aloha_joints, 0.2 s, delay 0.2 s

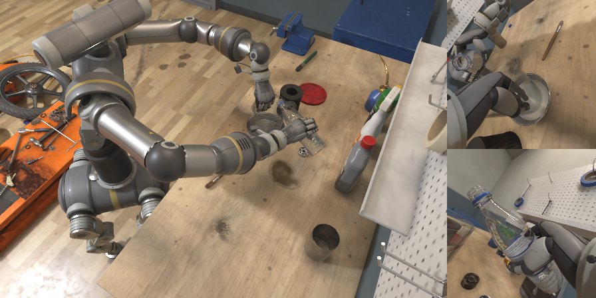R joints -41 119 34 95 121 25 -5, 753 -326 159, 69 31 -66, 68 5 73, 50, tips 13 12 104, 17 80 107, 4 70 105, -11 72 103, -23 75 92. L joints 106 0 -83 56 100 -69 -33, 665 -148 103, -1 12 -99, -5 99 12, 0, tips 13 -32 104, 18 -47 105, 3 -42 106, -10 -39 102, -23 -40 91. Torso joints 200. Camera 337 -891 919, 15 58 -80, 97 -25 0
[1.854, -0.003, -1.441, 0.976, 1.748, -1.210, -0.583, 0.00, 0.013, -0.032, 0.104, 0.018, -0.047, 0.105, 0.003, -0.042, 0.106, -0.010, -0.039, 0.102, -0.023, -0.040, 0.091, -0.715, 2.079, 0.595, 1.657, 2.113, 0.433, -0.086, 0.62, 0.013, 0.012, 0.104, 0.017, 0.080, 0.107, 0.004, 0.070, 0.105, -0.011, 0.072, 0.103, -0.023, 0.075, 0.092, 0.200]

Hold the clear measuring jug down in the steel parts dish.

[1.852, -0.003, -1.442, 0.977, 1.747, -1.209, -0.583, 0.00, 0.010, -0.047, 0.097, 0.017, -0.040, 0.102, 0.004, -0.039, 0.104, -0.010, -0.038, 0.101, -0.022, -0.039, 0.090, -0.666, 2.114, 0.534, 1.671, 2.174, 0.474, -0.240, 0.45, 0.014, 0.031, 0.101, 0.017, 0.075, 0.107, 0.004, 0.068, 0.105, -0.011, 0.072, 0.102, -0.023, 0.074, 0.092, 0.200]
